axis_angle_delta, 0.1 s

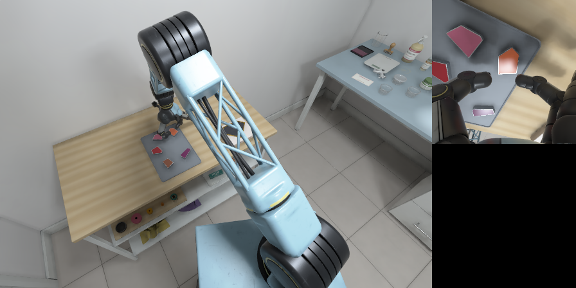R 726 328 42, 0 0 -100, 70 -71 0, 37, tips 0 -32 158, 30 123 159, 0 29 160, -30 123 159. Camera 13 194 881, 58 -7 -81, -13 -99 0

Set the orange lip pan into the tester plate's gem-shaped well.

position: 1.5 0.5 -1.1; rotation: 0.02 0.17 0.99 0.8; thumb: 0.0 0.0 0.0; index: 0.0 0.2 -0.2; middle: 0.0 0.0 0.0; ring: 0.0 0.2 -0.2
